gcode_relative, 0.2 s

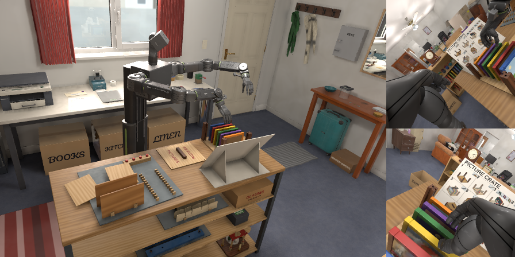R 627 108 204, 9 15 -98, 91 -42 2, 30, tips 12 18 105, 18 60 105, 3 61 106, -11 61 102, -23 63 92. L 623 427 315, 15 -15 -98, -69 69 -21, 81, tips 13 10 103, 18 -89 104, 3 -90 105, -11 -90 102, -24 -88 86. Base. Camera 1242 -1541 1079, -41 77 -48, 86 51 9

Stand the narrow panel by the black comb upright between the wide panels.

T1 G91 G1 X0.2 Y1.0 Z-0.2 A0.0 B0.0 C0.0 S29.5
T2 G91 G1 X0.3 Y1.1 Z-0.5
M100 (base) -4.1 -17.4 -0.8
